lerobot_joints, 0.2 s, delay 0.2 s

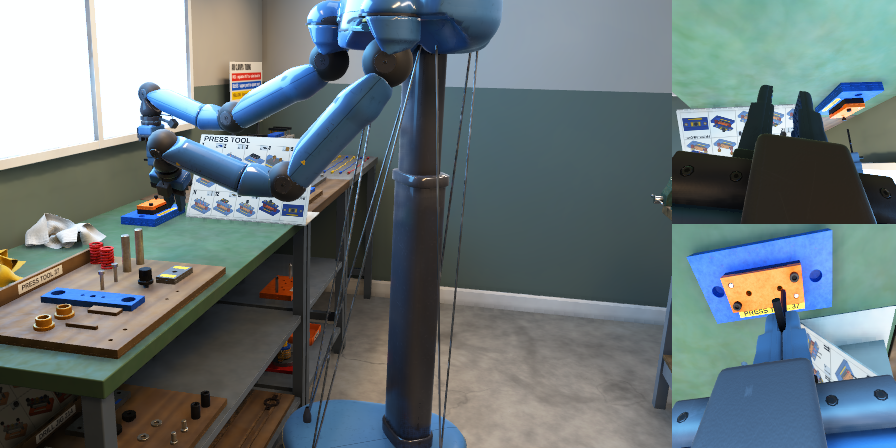R joints 41 55 52 0 -107 -11, 561 -629 1036, 0 0 -100, -50 -87 0, 5. L joints -27 33 77 37 -99 92, 526 -163 991, -15 -59 -79, 84 -50 21, 22. Torso joints 712. Base. Camera 655 1598 1376, -31 -92 -24, -95 31 2
{"right_j1.pos": 40.7, "right_j2.pos": 55.3, "right_j3.pos": 52.2, "right_j4.pos": -0.1, "right_j5.pos": -107.5, "right_j6.pos": -10.8, "right_grip.pos": 6, "left_j1.pos": -27.3, "left_j2.pos": 33.3, "left_j3.pos": 77.2, "left_j4.pos": 36.9, "left_j5.pos": -98.8, "left_j6.pos": 92.1, "left_grip.pos": 23, "t1.pos": 711.6, "forward.pos": 0.0, "left.pos": 0.0, "turn_left.pos": 0.0}

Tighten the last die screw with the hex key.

{"right_j1.pos": 40.8, "right_j2.pos": 55.5, "right_j3.pos": 51.7, "right_j4.pos": 0.0, "right_j5.pos": -107.1, "right_j6.pos": -28.5, "right_grip.pos": 0, "left_j1.pos": -27.3, "left_j2.pos": 33.3, "left_j3.pos": 77.2, "left_j4.pos": 36.9, "left_j5.pos": -98.8, "left_j6.pos": 92.1, "left_grip.pos": 23, "t1.pos": 711.6, "forward.pos": 0.0, "left.pos": 0.0, "turn_left.pos": 0.0}
